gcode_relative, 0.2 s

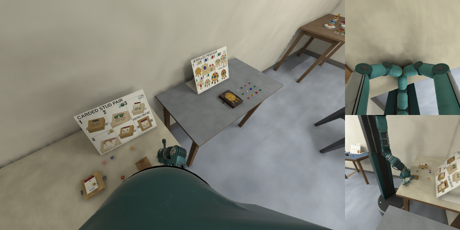R 355 -17 2, 0 1 -100, -52 -85 -1, 5, tips 0 -11 137, 10 5 137, -10 6 137. Base. Camera 102 -13 852, 58 -10 -81, -17 -99 0

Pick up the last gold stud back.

G91 G1 X0.0 Y0.0 Z0.0 A0.0 B0.0 C0.0 S0.0
M100 (thumb) 0.0 0.5 -2.5
M100 (index) -1.6 -0.9 -3.3
M100 (middle) 2.7 -1.5 -3.2
